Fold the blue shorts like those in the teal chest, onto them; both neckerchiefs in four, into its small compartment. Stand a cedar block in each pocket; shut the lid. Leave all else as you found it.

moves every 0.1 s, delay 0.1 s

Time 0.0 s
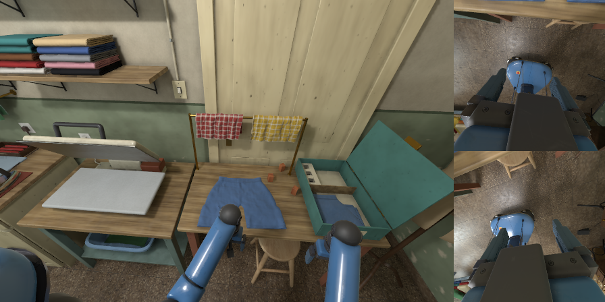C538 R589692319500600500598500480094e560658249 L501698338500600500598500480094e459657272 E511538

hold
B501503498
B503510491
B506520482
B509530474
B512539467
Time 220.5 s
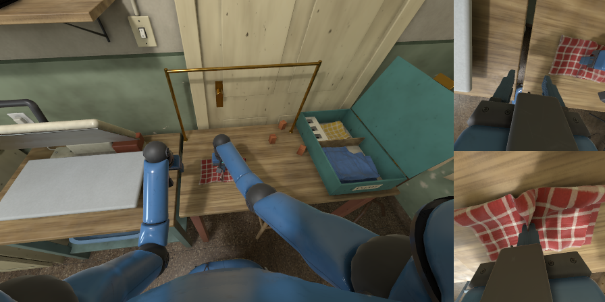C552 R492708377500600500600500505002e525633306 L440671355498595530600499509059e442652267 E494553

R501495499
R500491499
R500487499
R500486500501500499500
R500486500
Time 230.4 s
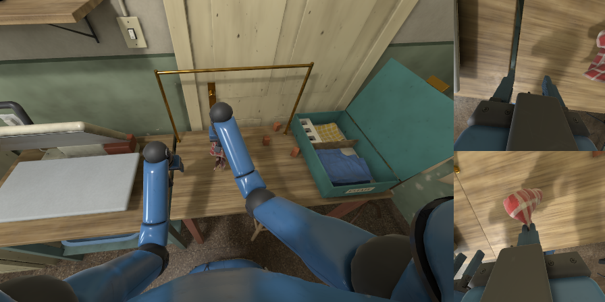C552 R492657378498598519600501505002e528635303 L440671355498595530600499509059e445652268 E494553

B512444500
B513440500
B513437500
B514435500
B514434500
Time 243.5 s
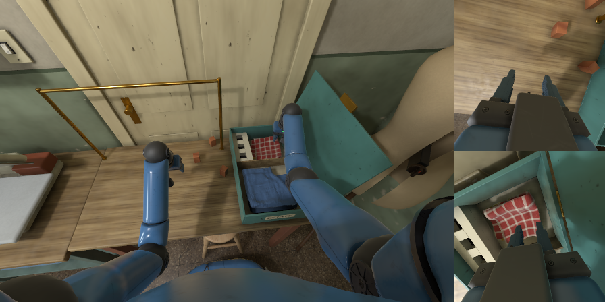C552 R566679408502598521600500491029e556627316 L440671355498595530600499509059e442652267 E494553

R491485496501500500500
R490485495
R490486495
R491489496
R493492497
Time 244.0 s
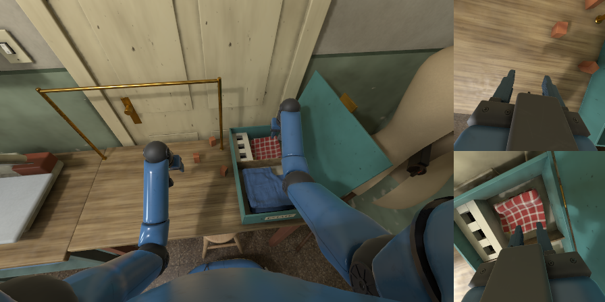C552 R561671406502598522600500491029e554629314 L440671355498595530600499509059e442652267 E494553

R496496498
R499499499
hold
hold
R498497491503499500500
R495495480505498500500
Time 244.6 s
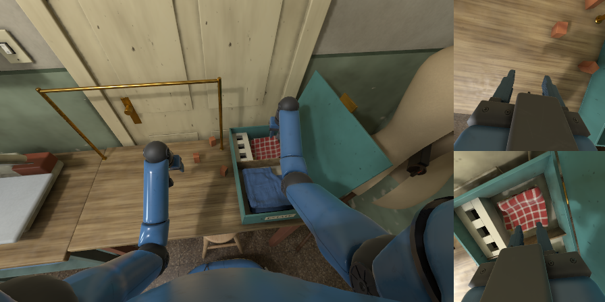C552 R559669404502597522600500491029e553631312 L440671355498595530600499509059e442652267 E494553

R491493468507497501500
R489491460510496502500
R488493457511496502500
R488495457511496501500
R487497457511496501500
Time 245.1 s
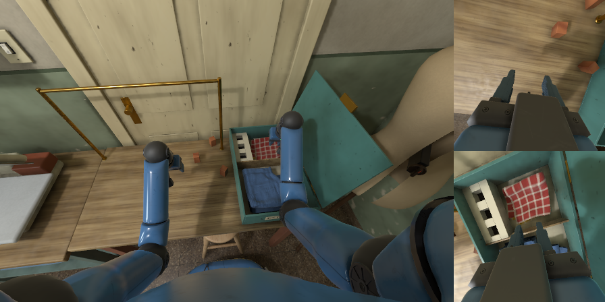C552 R554665385498592539600503498029e552648288 L440671355498595530600499509059e442652267 E494553

R486500457511496500500
R485501458512496500500
R485500458513497500500
R485500457513497499500
R486500457513497499500
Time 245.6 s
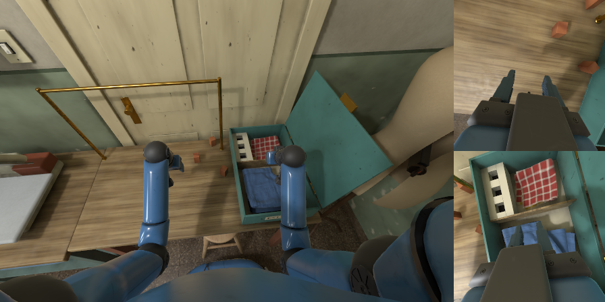C552 R546665361495581559600503505029e550655252 L440671355498595530600499509059e442652267 E494553

R489500457512497499500
R492501457512497500500
R494502457511498500500
R495503457509500501500
R496505456508500501500
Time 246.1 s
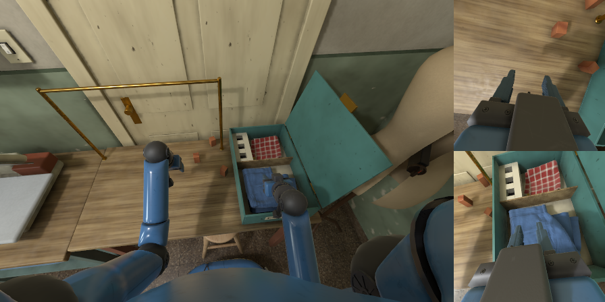C552 R541665338493566575600500510029e555648214 L440671355498595530600499509059e442652267 E494553

R497507456508500501500
R498508458508500501500
R500509460507500501500
R501508466506500501500
R501506474505500500500
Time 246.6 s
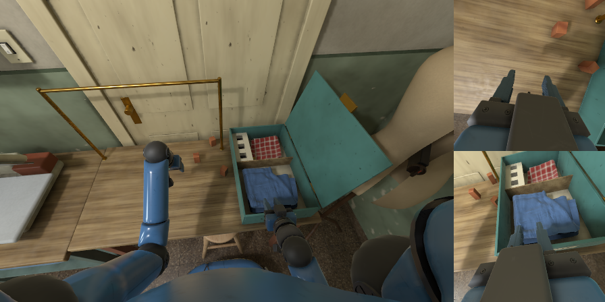C552 R540670314492555583600500510029e576628191 L440671355498595530600499509059e442652267 E494553

R501503485503500500500
R501501495
hold
hold
R500499500
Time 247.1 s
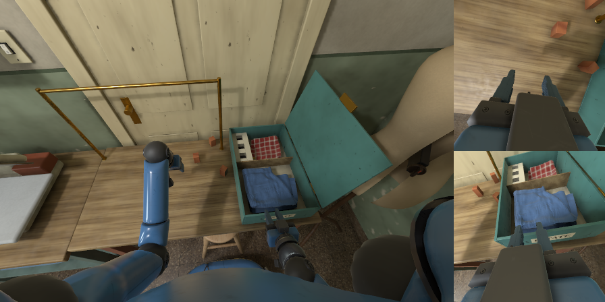C552 R540671308492552585600500510029e589624193 L440671355498595530600499509059e442652267 E494553

B500496497
B500485491
B499472485
B499463481
B499462480
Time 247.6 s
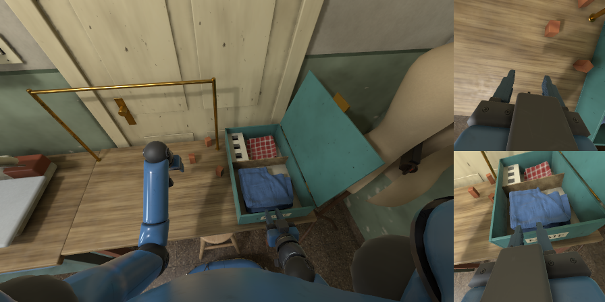C552 R541670309492552585600499510029e593624193 L441671355499595530600499509059e447652267 E494553

B500468482
B500481489
B500494493
R492498499501500499500 B500500485
B501498467
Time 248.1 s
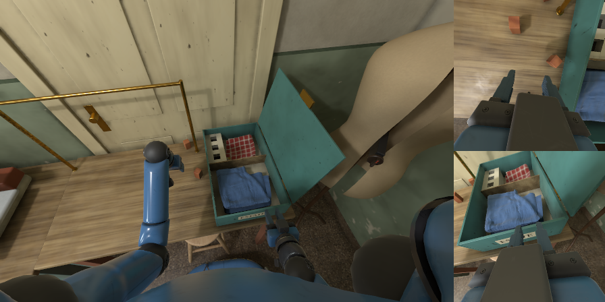C552 R539671308492551585600500510029e587624192 L440670355497595530600500509059e441652267 E494553

B502494452
B502490445
B502489447
B501492458
B501496475
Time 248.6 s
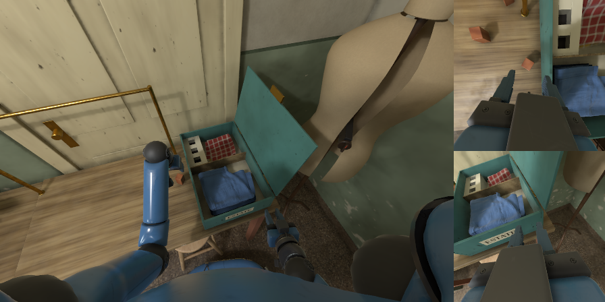C552 R539671308492551586600500510029e587624192 L439671355497595530600500509059e441651267 E494553

hold
hold
hold
hold
hold
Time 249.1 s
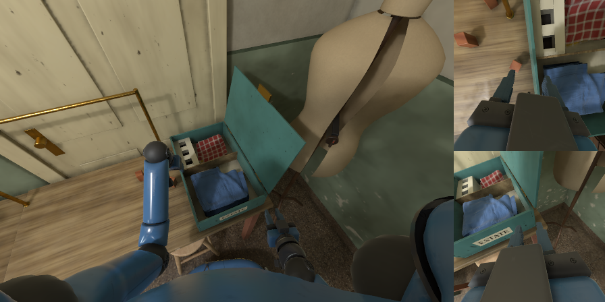C552 R540671308492551586600499510029e590624194 L441671355498595530600499509059e443652267 E494553

R501500500
hold
hold
hold
hold
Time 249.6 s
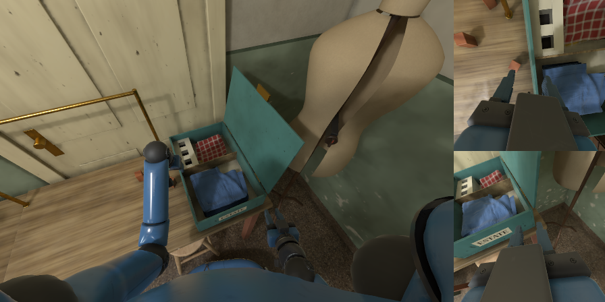C552 R540671309492551586600500510029e589624194 L440671355498595530600499509059e442652267 E494553

L496502498499502501500
L491504496499504503500
L485508494498506505500
L482511493497508506496
L484512494497508506500
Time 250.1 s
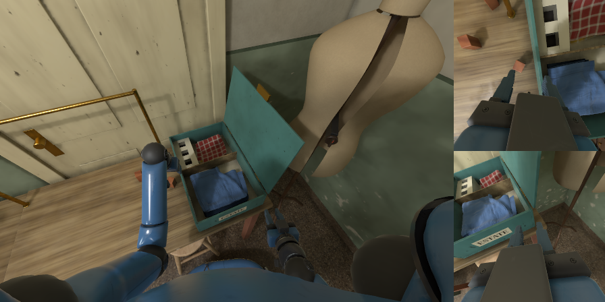C552 R540671309492551586600500510029e589624194 L435673353495596528600505501059e441652265 E494553

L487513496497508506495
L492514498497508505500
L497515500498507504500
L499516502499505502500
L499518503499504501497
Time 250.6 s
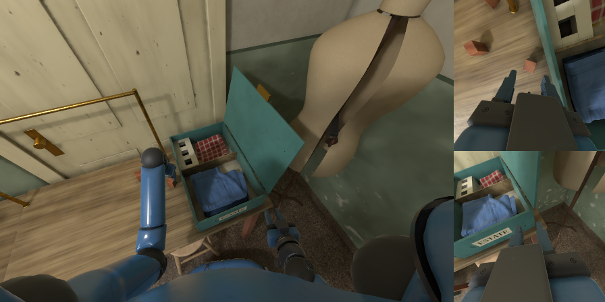C552 R540671308492551586600500510029e589624194 L430681352490597524598514487054e441653263 E494553

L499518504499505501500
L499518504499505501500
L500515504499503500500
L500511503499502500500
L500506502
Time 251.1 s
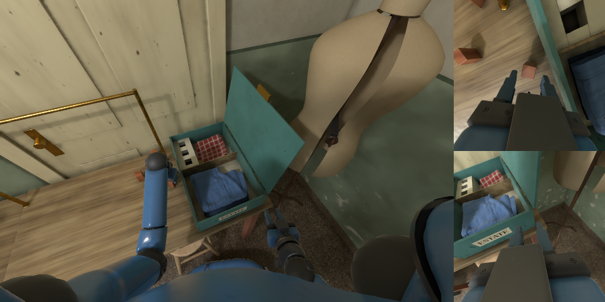C552 R540671308492551586600500510029e589624194 L430691354491597523597514479051e441652263 E494553

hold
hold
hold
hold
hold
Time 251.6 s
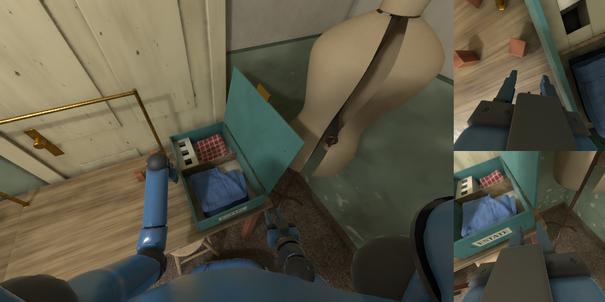C552 R540671309492551586600500510029e589624194 L430692354491597522597514478051e441652263 E494553

hold
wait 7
L498498503
L495497508501501499500
L493496512501501497500
L492495515501501496497
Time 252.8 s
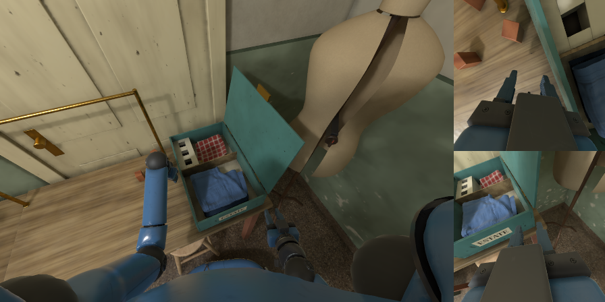C552 R540671309492551586600500510029e589624194 L429691357492597523597513478051e440652266 E494553

L491496517501501496500
L491497517501501496500
L492498517501500497500
L493499517501500497500
L493500517501501497500
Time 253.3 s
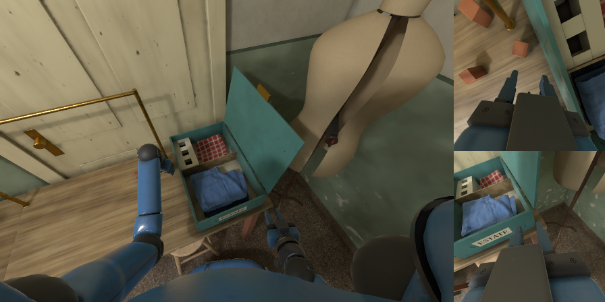C552 R540671308492551586600500510029e589624194 L424690366499597525597507477048e437648275 E494553

L493501517501501497500
L493503518500500497500
L494504517500500497500
L496503514501501498500
L498503510501501498500
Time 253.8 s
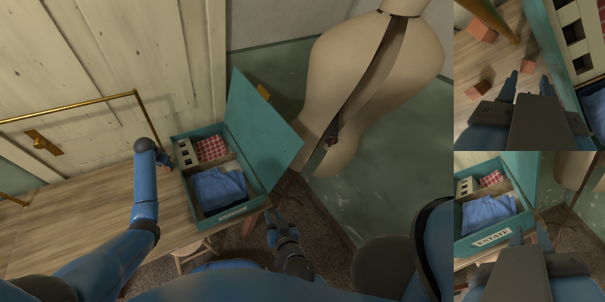C552 R540671308492551586600500510029e589624194 L421691375505597525597501476048e434644283 E494553

L499501505
hold
hold
hold
hold
hold
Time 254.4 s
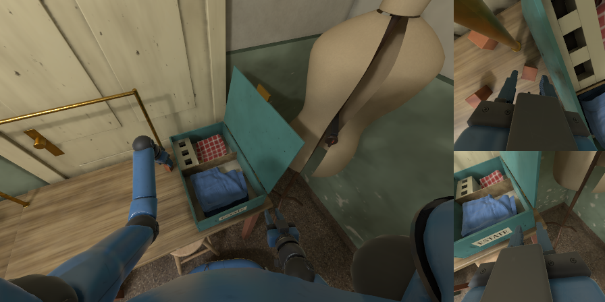C552 R540671308492551586600500510029e589624194 L420692377507596526597500475048e433644284 E494553

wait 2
L500502500
L500505501
L501507502500501500500
L501508503500502500500
L501510503500502500500
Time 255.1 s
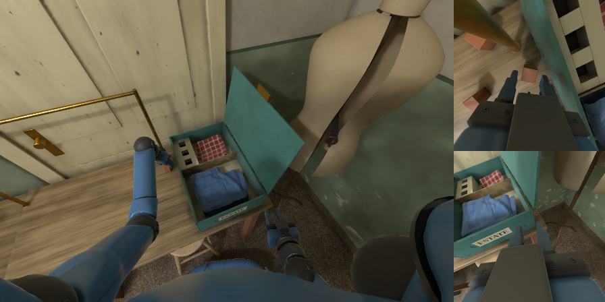C552 R540671309492551586600500510029e589624194 L421695378507596526597500474048e433643285 E494553

L501510504500502500500
L501510503500502500500
L501509503500502500500
L501507502
L501505502500501500500
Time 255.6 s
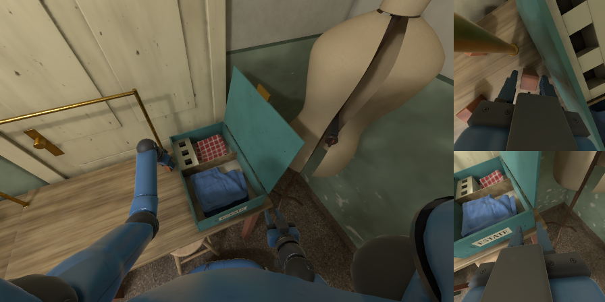C552 R540671308492551586600500510029e589624194 L421700380508596525596500471048e433642287 E494553

hold
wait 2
L500500499500500500460
L500500499500500500460
L500500500500500500460
hold
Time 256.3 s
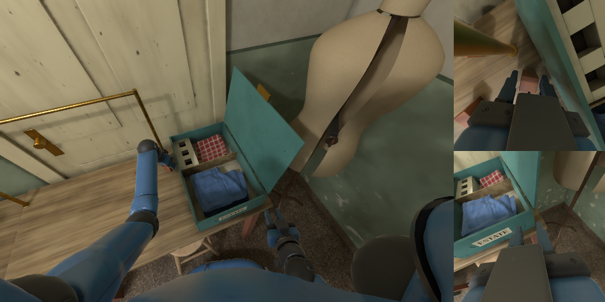C552 R540671309492551586600500510029e589624194 L421701380508596525595500470048e433642287 E494553

L500500500500500500460
L500500500500500500490
L500500500500500500490
L500500500500500500490
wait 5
L500494499
L499487499
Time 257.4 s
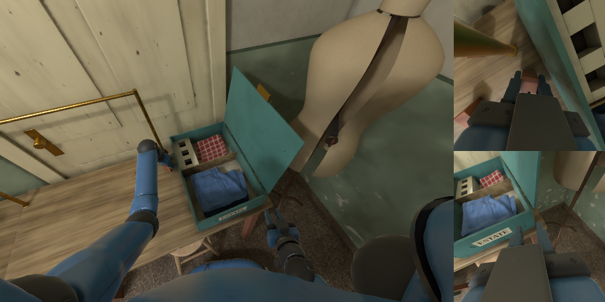C552 R540671308492551586600500510029e589624194 L421700380508596525595500470035e433642287 E494553

L499480499501500500500
L500474498
L500471498500498500500
L501470499500496500500
L502469499500494500500
